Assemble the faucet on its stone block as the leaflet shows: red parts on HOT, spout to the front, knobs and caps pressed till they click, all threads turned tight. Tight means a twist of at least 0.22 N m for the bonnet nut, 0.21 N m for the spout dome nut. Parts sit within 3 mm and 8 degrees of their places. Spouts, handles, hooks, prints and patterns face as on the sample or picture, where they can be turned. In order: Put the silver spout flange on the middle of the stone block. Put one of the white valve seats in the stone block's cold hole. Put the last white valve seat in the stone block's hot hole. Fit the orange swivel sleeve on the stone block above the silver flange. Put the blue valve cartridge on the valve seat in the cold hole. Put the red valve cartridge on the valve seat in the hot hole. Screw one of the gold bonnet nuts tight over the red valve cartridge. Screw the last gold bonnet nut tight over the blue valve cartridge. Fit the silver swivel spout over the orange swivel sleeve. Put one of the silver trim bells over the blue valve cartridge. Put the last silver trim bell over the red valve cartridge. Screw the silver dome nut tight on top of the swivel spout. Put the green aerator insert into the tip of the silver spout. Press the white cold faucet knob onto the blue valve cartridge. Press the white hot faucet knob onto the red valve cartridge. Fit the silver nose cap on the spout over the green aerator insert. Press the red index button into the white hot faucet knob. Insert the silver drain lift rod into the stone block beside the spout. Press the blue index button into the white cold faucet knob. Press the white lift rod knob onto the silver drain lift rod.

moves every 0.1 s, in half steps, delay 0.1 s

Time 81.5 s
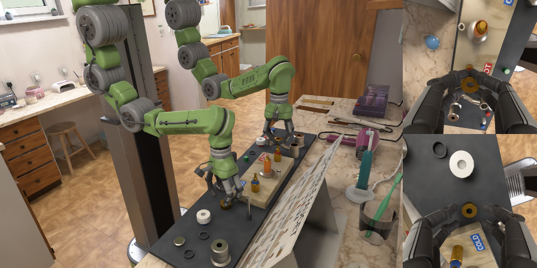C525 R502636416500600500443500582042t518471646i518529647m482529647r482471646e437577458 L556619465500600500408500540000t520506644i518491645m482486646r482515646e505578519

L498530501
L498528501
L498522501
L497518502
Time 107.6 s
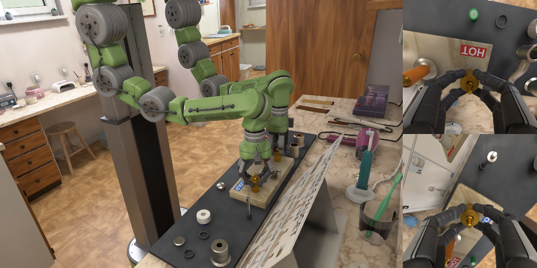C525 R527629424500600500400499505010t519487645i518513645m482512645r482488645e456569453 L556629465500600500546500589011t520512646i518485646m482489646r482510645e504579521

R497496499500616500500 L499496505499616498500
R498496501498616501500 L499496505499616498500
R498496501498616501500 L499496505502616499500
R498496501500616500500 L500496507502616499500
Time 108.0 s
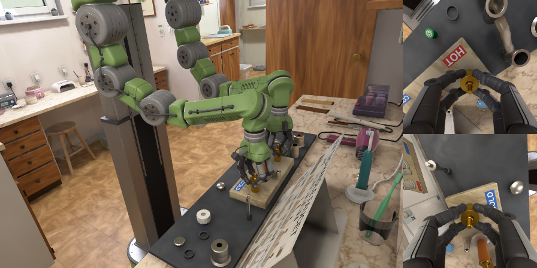C525 R527629424500600500445500584010t519487645i518513645m482513645r482488645e456571453 L556629465500600499599500516010t519512645i518486646m482489646r482511645e503579521

R498496501500616500500 L501496506499616498500
R498496501500616500500 L501496506499616498500
R498496501498614501500 L501496506499616498500
R498496501498616501500 L501496506500616500500
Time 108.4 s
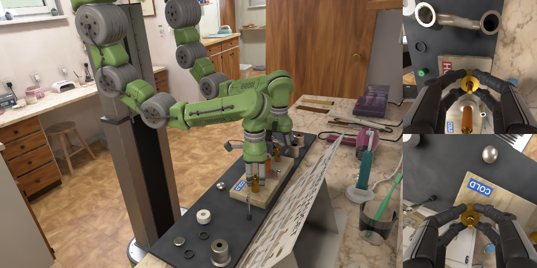C525 R527629424500600501525499597010t519487645i518514645m482513645r482488645e456574453 L555629465500600500578500438010t519512646i518486646m482489646r482511646e503577521

R498496501500616500500 L503496505500616500500
R498496501500616500500t500505498i501489496m501490496 L503496505499616498500
R498496501500616500500 L503496505499616498500
R498496501500616500500 L503496505499616498500
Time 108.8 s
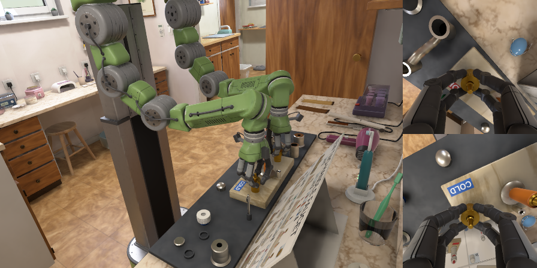C525 R527629424500600500588500547010t519487645i518514645m482513645r482489645e456576453 L555630465499600500506500400010t520513646i518487646m482490646r482512646e503575522

R498496501500616500500 L502496503499616498500
R498496501500616500500 L502496503499616498500
R498496501500610500500 L502494503499610498500
R498496501500600500500 L501494502500600500500
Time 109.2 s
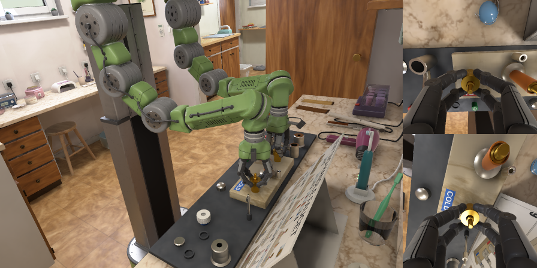C525 R527630424500600500594500466010t519487645i518513645m482512645r482488645e456578453 L556630465499600500431500428010t520513646i518487646m482490645r482512646e503573522

R498496501498578501500 L501496502500578500500
R498496501498554501500 L501496502499554498500
R498496501499530498500 L501494502499530498500
hold
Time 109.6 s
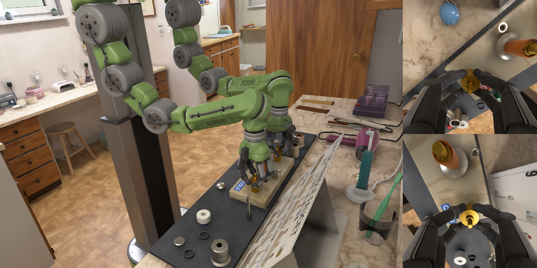C525 R527630424499600500561500420010t519487645i518513645m482512644r482488645e457578453 L556630465499600500403499477010t520513646i518487646m482491645r482512646e503572522

Rt499503499i501495498m501497499r501505498
Ri501495498m501497499r501505498
Rt499502499i501496498m501497499r501504498 Li500514494m500511494
R498494501t500501499i500498499m500499499r500502499 Lt499495497i500509496m500506496r500491496
Rt500500499i500501500m500500499r500501500 L499492503t499503500i500499499m500495500r500502499
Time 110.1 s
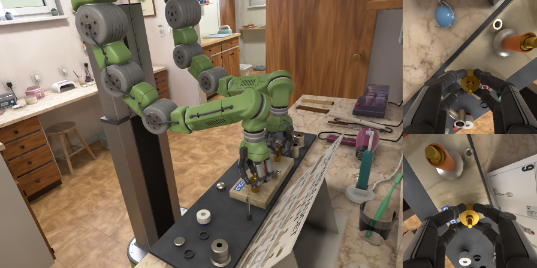C525 R527629424500600500556500417012t519486645i518513645m482512645r482487645e456579453 L556630465499600500401499483010t520513646i518487646m482491645r482512646e503572522

Rt500499500m500501500r500499500 Lt499508501i500492501m500489502r500509501
R499494503500496500500t500499500i500502500m500502500r500499500 L499494503500496500500t499508501i500491501m500488502r500510501
R498496504500482500500t500498500i500502500m500502500r500498499 L499496503500480500500t499507501i500492501m500490502r500509501
R498498501500462500500t500497500i500504500m500504500r500497499 L498498501500460500500t499503500i500496500m500496500r500504500
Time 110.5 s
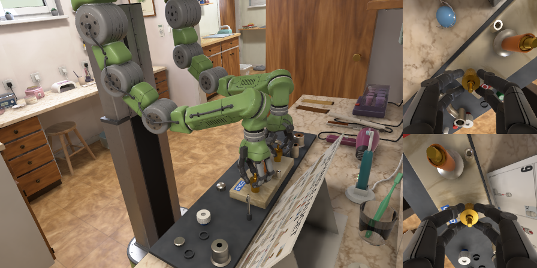C525 R527629424500600500558500419016t519484646i518516645m482514645r482485646e456579453 L556629466500600500402500481026t519521647i518480647m482480647r482520647e503571522

R498500501501436502500i500503500 L498500501500436500500t499500500i500499500r500501500
R498500501501412502500i500501500 L497500499500414500500t500499500
R498500501500396500500i500501500r500498500 L498498501500396500500
R497498502500388500500t500498500i500502500m500503501r500497501 L498496501500388500500
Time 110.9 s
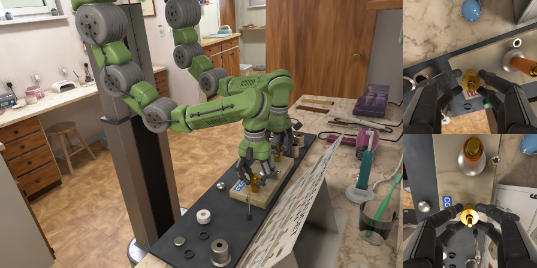C525 R527629424500600500590500457021t519481646i518518645m482518645r482482645e457578453 L556629466500600500424500435029t518522647i518477647m482478646r482523647e503573522

R498498501500386500500t499498501i500503501 L497498502500384500500
R498498501500386500500t499498501m500503501r500497501 L498498501500384500500
R498500501500384500500i500502501m500502501r500498501 L498498501500384500500
R498498501500384500500t500499500m500502501 L498500501500384500500
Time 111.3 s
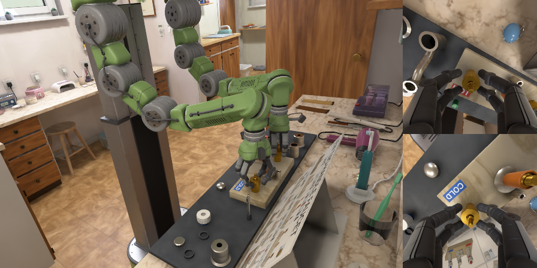C525 R527629424500600500596500527026t518479646i518521646m482520646r482480646e456576453 L556629466500600500486500401029t518522647i518477647m482478646r482523647e503575522

R498498501500384500500 L498500501500386500500
R498498501500384500500 L500498500500384500500
R498498501500384500500 L498498501500384500500
R498498501500384500500 L498498501500384500500
